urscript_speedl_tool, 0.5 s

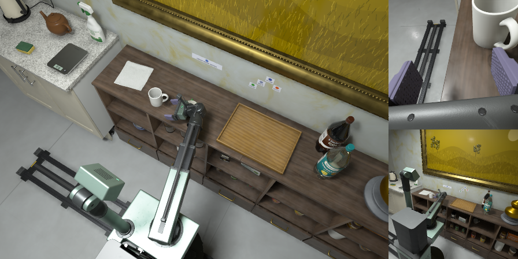R -139 1377 852, -89 37 27, 29 1 96, 94. Base. Camera 1764, 0 89 47, 100 0 0

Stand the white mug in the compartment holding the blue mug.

speedl(in_tool([0.008, 0.135, 0.030, -0.01, -0.02, -0.01]), a=5)
rq_move(0)
set_base([0.000, 0.000, 0.000])
